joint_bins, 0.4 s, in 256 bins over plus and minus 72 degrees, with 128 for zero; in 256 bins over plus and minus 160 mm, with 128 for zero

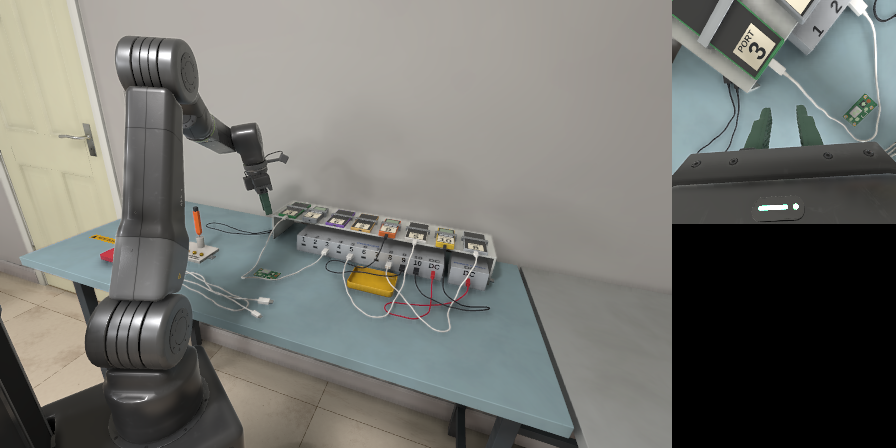R joints -54 32 78 -12 66 71, 459 366 136, 20 -5 -98, -23 -97 1, 30. Torso joints 339. Base. Camera 44 -508 505, 57 72 -40, 80 -60 5

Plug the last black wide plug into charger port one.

126 134 120 124 133 142 58 128 128 128 128
